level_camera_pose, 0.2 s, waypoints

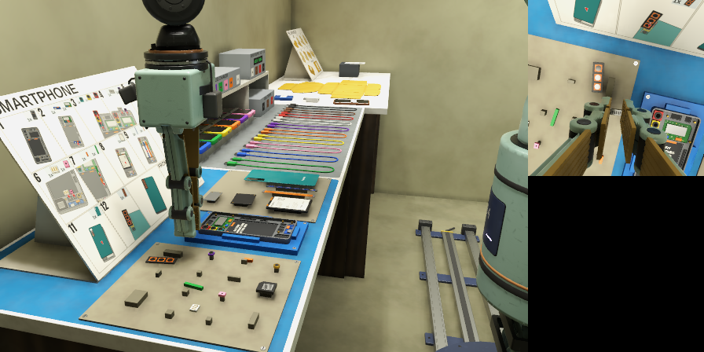R -126 317 662, 0 100 -1, 17 2 98, 15. Camera 1181, 0 35 94, 100 1 0
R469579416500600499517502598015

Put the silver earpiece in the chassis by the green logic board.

R471579427501600500522500598012
